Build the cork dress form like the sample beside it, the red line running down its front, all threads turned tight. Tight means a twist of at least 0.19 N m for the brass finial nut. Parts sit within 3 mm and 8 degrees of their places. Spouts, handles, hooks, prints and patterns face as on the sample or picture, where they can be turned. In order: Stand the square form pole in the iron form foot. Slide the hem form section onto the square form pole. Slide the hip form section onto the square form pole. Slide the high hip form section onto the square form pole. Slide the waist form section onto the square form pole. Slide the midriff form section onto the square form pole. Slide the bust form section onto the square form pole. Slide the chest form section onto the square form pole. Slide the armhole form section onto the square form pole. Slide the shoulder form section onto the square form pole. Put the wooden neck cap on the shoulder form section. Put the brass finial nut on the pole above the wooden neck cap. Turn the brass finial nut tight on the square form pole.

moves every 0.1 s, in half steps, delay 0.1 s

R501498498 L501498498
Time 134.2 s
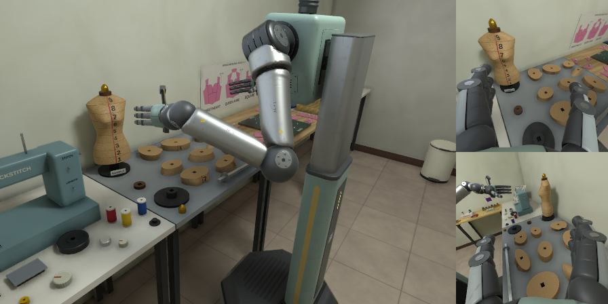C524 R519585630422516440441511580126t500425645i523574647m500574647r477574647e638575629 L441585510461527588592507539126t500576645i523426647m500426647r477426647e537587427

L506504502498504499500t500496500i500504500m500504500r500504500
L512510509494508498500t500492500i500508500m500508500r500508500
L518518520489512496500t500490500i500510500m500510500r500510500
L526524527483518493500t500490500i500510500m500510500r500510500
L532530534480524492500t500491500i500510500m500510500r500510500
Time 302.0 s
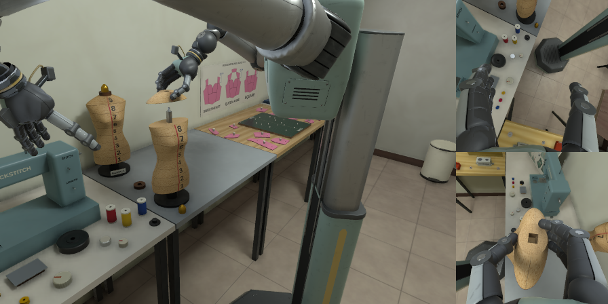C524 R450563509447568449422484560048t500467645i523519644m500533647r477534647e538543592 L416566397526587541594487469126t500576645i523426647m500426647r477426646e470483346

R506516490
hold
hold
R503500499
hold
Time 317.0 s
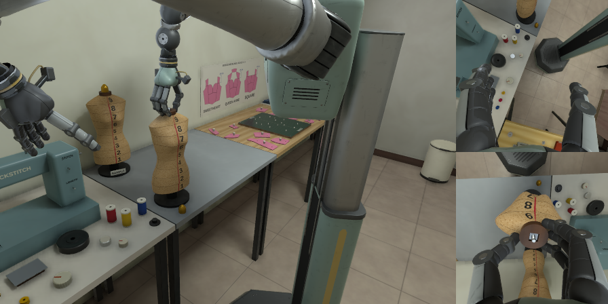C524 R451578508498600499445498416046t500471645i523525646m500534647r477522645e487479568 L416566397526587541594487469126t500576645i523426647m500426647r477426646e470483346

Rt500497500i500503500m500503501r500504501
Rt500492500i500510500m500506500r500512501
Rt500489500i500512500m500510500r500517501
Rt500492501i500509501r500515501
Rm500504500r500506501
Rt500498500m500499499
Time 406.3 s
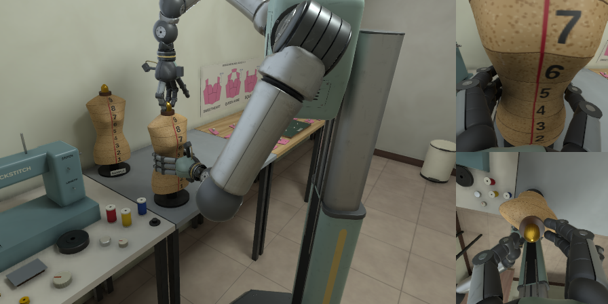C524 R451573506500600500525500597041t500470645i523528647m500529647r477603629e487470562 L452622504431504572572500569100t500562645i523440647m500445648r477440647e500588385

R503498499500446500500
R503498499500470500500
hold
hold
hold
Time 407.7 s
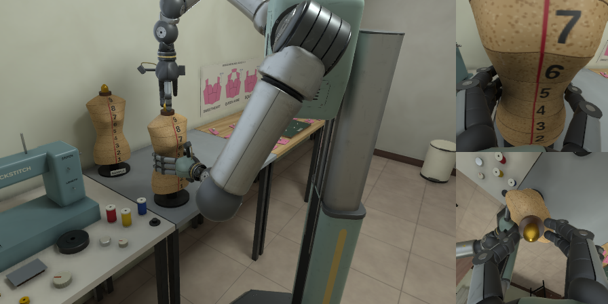C524 R451573506500600500484500599040t500470645i523528647m500528647r477603629e488469562 L452622504431504572572500569100t500562645i523440647m500445648r477440647e500588385

R501498496500502500500t500511500i500489500m500489500
R501498496500520500500t500511500i500490500m500493500
R501498496500542500500t500505498i500497498m500495498r500498502
R502498494502562501500t500515493i500491495m500485494r500494505e496504500
R500498494502576501500t500523487i500485492m500478489r500494505
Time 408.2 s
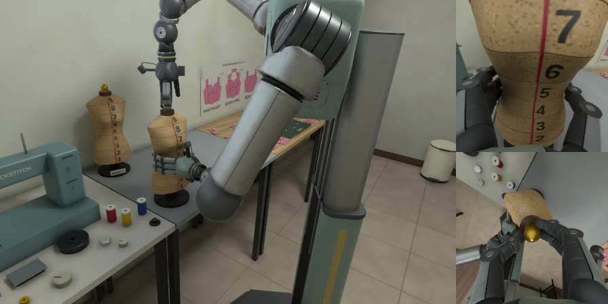C524 R451573506500600499500501600022t500481645i523515646m500520648r477603629e487470562 L452622504431504572572500569100t500562645i523440647m500445648r477440647e500588385

R499498493499582502500t500517492i500491496m500483493r500494505
R499496493499584502500t500520491i500487496m500479492r500494505e496508500
R500496496500584500500t500523489i500485494m500476490r500494505
R500496496500586500500t500525487i500483493m500473488r500493505
R500498496502584501500t500526486m500470486
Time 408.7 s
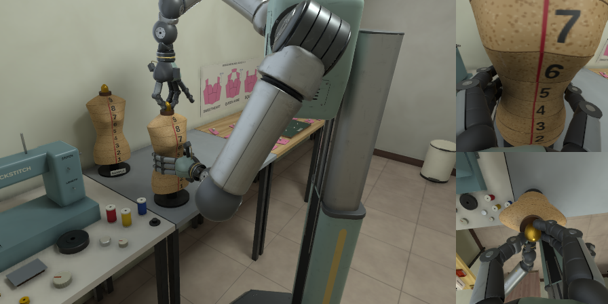C524 R450573505500600499568501573019t500484643i523510644m500520647r477594636e486472562 L452622504431504572572500569100t500562645i523440647m500445648r477440647e500588385

R500498496502582501500i500488494m500468485e493506495
R500498496500570500500i500492496r500497502
R499498497500556500500
R501496498500532500500t500524488i500495498m500465484r500497502
hold
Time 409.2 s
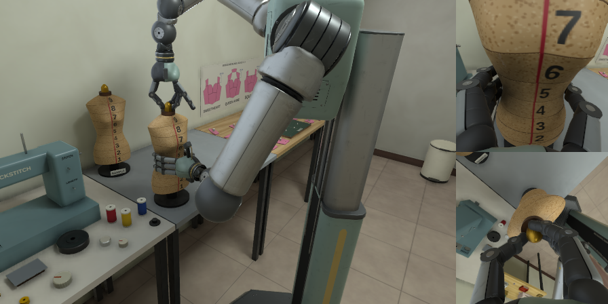C524 R449573504500600500599500515019t500486642i523503642m500522648r477588641e485474563 L452622503431504573573500569100t500562645i523440647m500445648r477440647e499588384

Ri500497498m500464482r500499500
hold
Rt500518492i500498499m500471488r500501499
Rt500506498i500499500m500490497r500501500
Rt500499500i500501500m500500501
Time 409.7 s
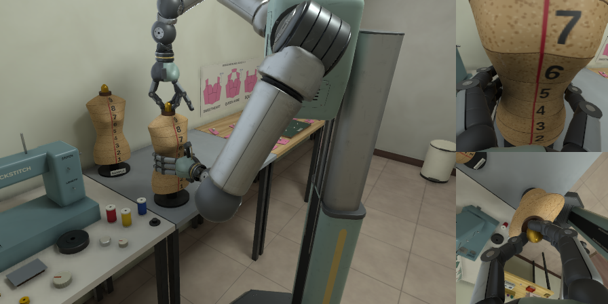C524 R449573504500600499599500511019t500486642i523503642m500523648r477586642e485475563 L452622503431504573573500569100t500562645i523440647m500445648r477440647e499588384

Rm500501500
Ri500501500
Rt500500499i500502500m500500499
Rt500498499i500504500m500502499
Rt500492500i500514502m500504498r500505497
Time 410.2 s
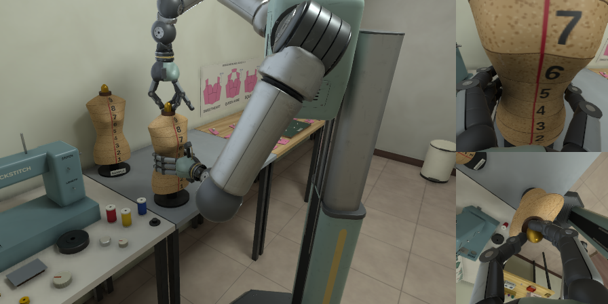C524 R449573504500600499600500510025t500483643i523504642m500526648r477586642e485475563 L452622503431503572572500569100t500562645i523440647m500445648r477440647e500588384

Rt500485502i500526504m500506499r500508494
Rt500487502i500529504m500504499
Rt500493502i500518503m500501500r500512490
Ri500504501m500498500r500512491
Ri500497501
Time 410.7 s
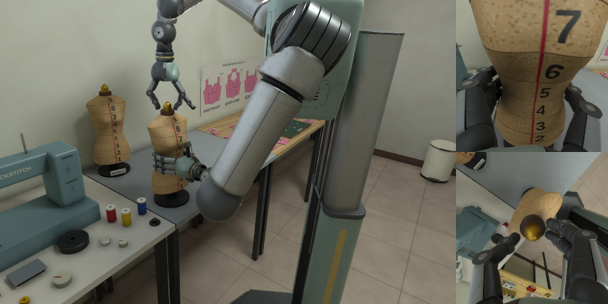C524 R449573504500600499600500510043t500470645i523533646m500530647r477593637e485474563 L452622504431504572572500569100t500562645i523440647m500445648r477440647e500588385

Ri500496500
hold
Rr500504496
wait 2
Rt500504500i500497500m500496500r500503497
Rt500507500i500493500m500492500r500503497
R503500499t500510500i500490500m500490500
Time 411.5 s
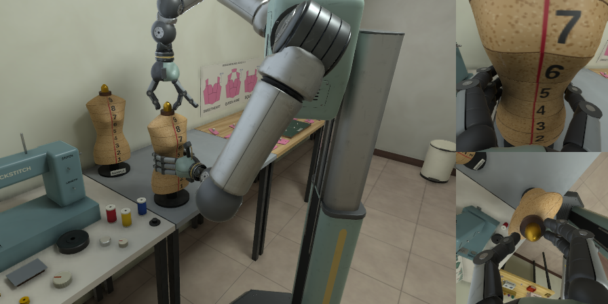C524 R449573504500600499600500510037t500472645i523527647m500526647r477599632e485474563 L452622504431504572572500569100t500562645i523440647m500445648r477440647e500588385

Rt500511500i500489500m500489500
Rm500498499
Rt500505497i500497498m500494497r500502498
Rt500514493i500492496m500486494r500499500
Rt500522488i500485493m500477491r500497502
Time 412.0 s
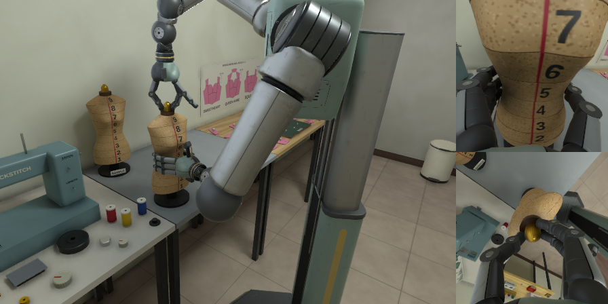C524 R449573505500600499600500510022t500481644i523516645m500521647r477598633e485475563 L452622504431504572572500570100t500562645i523440647m500445648r477440647e500588385

Rt500522488i500486493m500477490r500496503
Rt500524488i500484493m500474489r500497502
Ri500485494r500498501
Rt500519492i500490496m500478492r500499501
R501494498500510500500t500518493i500491497m500479493
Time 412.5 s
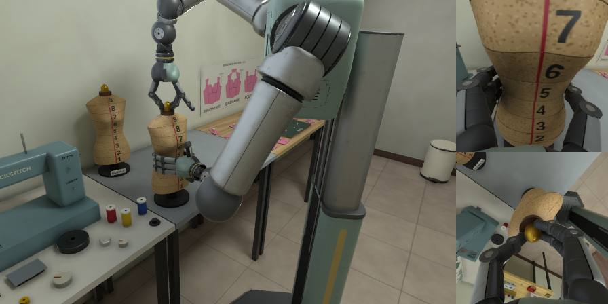C524 R449574505500600499600500510019t500483643i523512644m500519646r477587641e485475563 L452622504431504572572500569100t500562645i523440647m500445648r477440647e500588385

R501494498500528500500
R501496498502546501500t500520491i500489496m500478491
R499496497502560501500t500523489i500487495m500475490e495502496
R499496497500568500500t500526487i500487494m500472488
R499496497500572500500t500527486i500488494m500471487
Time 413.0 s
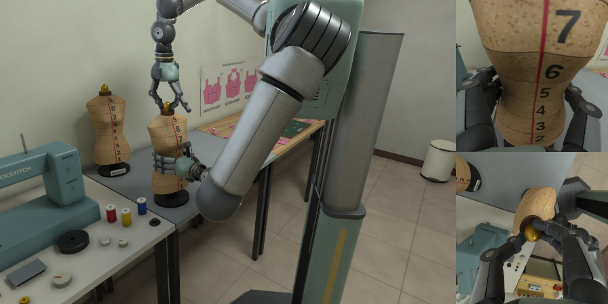C524 R449573505500600500596500473019t500484644i523509644m500520647r477589640e485476563 L452622504431504572572500569100t500562645i523440647m500445648r477440647e500588385

R500496500500574500500t500526486m500470486
R500496500500572500500i500490495m500468485e497506501
R500496500500572500500
R501496498500572500500t500523487i500494496m500466483e497502497
R500496500500566500500t500523488i500497498m500465483e501486492
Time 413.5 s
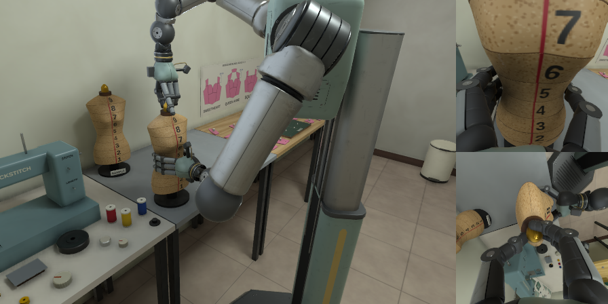C524 R448573505500600499559500419019t500486642i523503642m500523648r477589640e484478565 L452622503431504572572499569100t500562645i523440647m500445648r477440647e500588384

R500496500500556500500
R503496499501538498500i500502501m500463482
R501496496500518500500
Rt500521489i500505503m500462481
hold
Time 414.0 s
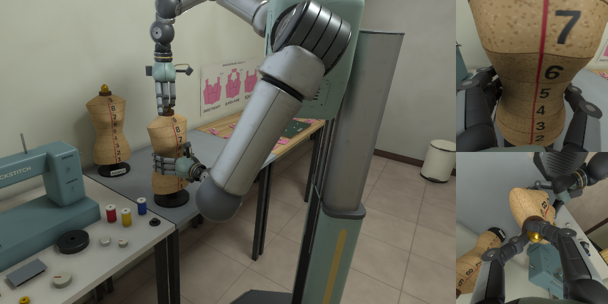C524 R448573506500600499527499404018t500488642i523499640m500523648r477589640e485477564 L452622503431504572572499569100t500562645i523440647m500444648r477440647e500588384

hold
Rt500511495i500503501m500479492
Rt500501500i500500499m500499500
Rt500499500i500501500m500501500
hold
Rt500500499i500502500
Rt500500499i500503501m500500499
Rt500496500i500508502m500504499
Rt500488501i500523505m500506498r500506495
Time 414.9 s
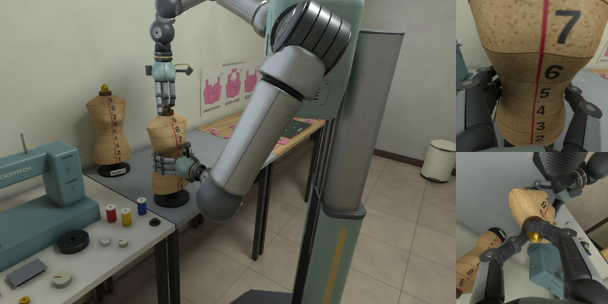C524 R448573506500600499526499404024t500484642i523500639m500526648r477589640e485477564 L451622503430504572572499570100t500562646i523440647m500444648r477440647e500588384

Rt500483502i500532507m500507499r500509493
Rt500487502i500534505m500502499r500507495
Rt500494501i500518503m500499500r500507495
Rt500499501i500502501m500497500r500510492
Ri500494500r500507494
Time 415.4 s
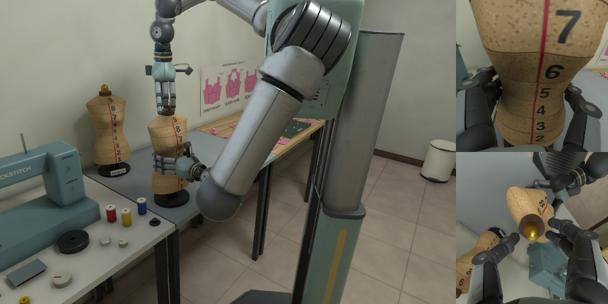C524 R448573506500600499526499404043t500469644i523535646m500530647r477596635e485477564 L452622504431504572572500569100t500562645i523440647m500445648r477440647e500588385

Ri500494500
Rr500503497
Rr500503497
Rr500504497
hold
Rr500502498
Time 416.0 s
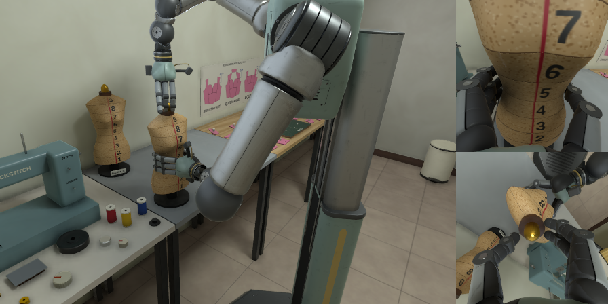C524 R448573506500600499527499404041t500470645i523529647m500529647r477600631e485477564 L452622504431504572572500569100t500562645i523440647m500445648r477440647e500588385

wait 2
R503498499t500504500i500497500m500497500
R504498500t500507500i500493500m500493500
Rt500510500i500490500m500490500
Rt500511500i500489500m500489500
hold
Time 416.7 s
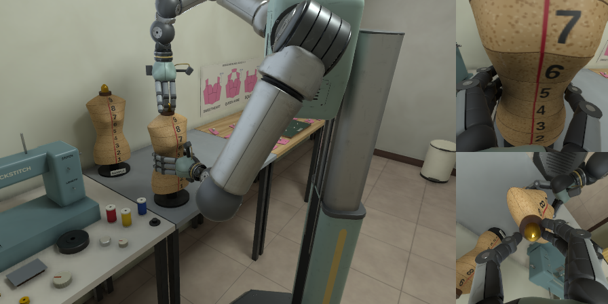C524 R448573506500600499527499404030t500475645i523523647m500523647r477602629e485477565 L452622504431504572572500569100t500562645i523440647m500445648r477440647e500588385

R503498499500502500500t500506497i500496498m500495498r500498502
R503498499500514500500t500515493i500491496m500488495r500494505e499496493
R503498499502530501500t500523487i500485492m500480490
R503498499502544501500t500523488i500485493m500478490r500494505
R503496499500552500500t500525488i500484494m500475490r500494505
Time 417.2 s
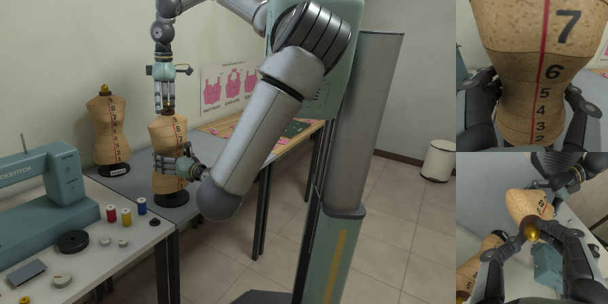C524 R448573506499600500516500401019t500483644i523513644m500519646r477598633e485476564 L452622504431504572572500569100t500562645i523440647m500445648r477440647e500588385

R502496501500548500500t500526487i500484494m500475490r500493505
R502496501500538500500t500527486i500484493m500474489r500494504
R503496499500524500500m500472488r500496503
Rm500472487r500495503
hold
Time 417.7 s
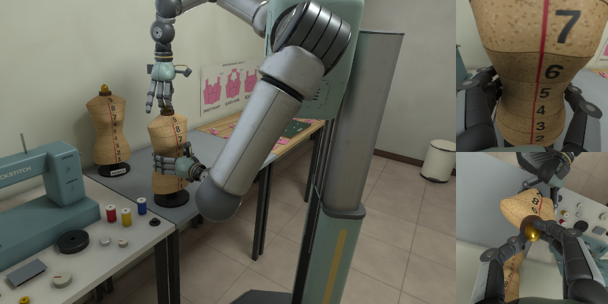C524 R448573507500600499479499402018t500484643i523510644m500520647r477590639e485478566 L452622504431504572572500569100t500562645i523440647m500445648r477440647e500588384

Ri500486493m500471487r500498501
Rr500498501
hold
Rr500497501
hold
Rr500497501
Rr500496502
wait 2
Rt500514495i500493497m500484495
Rt500501500i500499500m500499500r500502499
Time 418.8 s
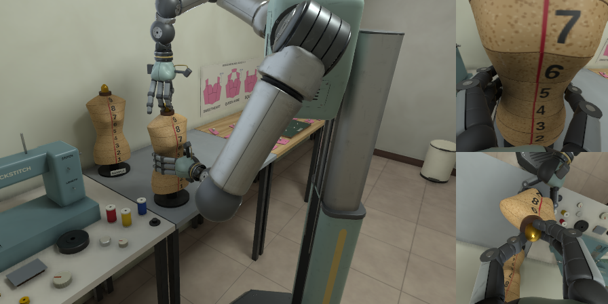C524 R448573507500600499479499402018t500484643i523510644m500520647r477579645e485478566 L452622503431504572572500569100t500562645i523440647m500445648r477440647e500588384

Rt500499500i500501500m500501500
hold
Rt500500499i500501499m500500499
Rt500500499i500502500
Rt500496499i500506500m500504499r500502499
Rt500490501i500515502m500507500r500511493
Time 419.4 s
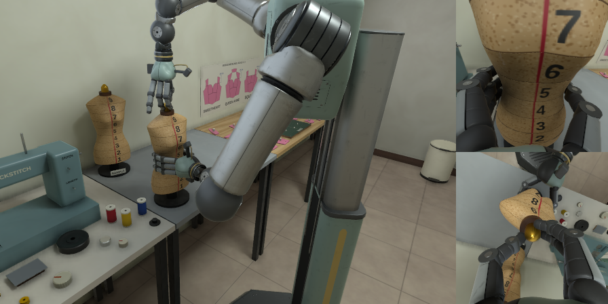C524 R448573507500600499479499402024t500481644i523512644m500522647r477581644e485478565 L452622504431504572572500569100t500562645i523440647m500445648r477440647e500588385

Rt500487501i500517502r500514492
Rt500492501i500511501r500513491
Ri500504501m500501500r500511492
Rr500505496
Rr500508493
